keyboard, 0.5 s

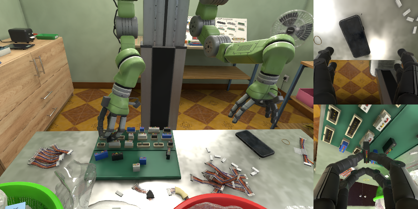R -155 407 468, -32 91 -26, 62 0 -78, 8, tips 19 -11 145, 18 13 146, -18 4 145, -18 -6 145. L 380 373 550, 0 100 0, -100 0 -5, 126, tips 18 74 147, 18 -74 147, -18 -74 147, -18 74 147. Base. Camera 490, 2 51 86, 100 -4 0

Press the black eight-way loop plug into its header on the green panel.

R> d9 f20 w47 e31 x8
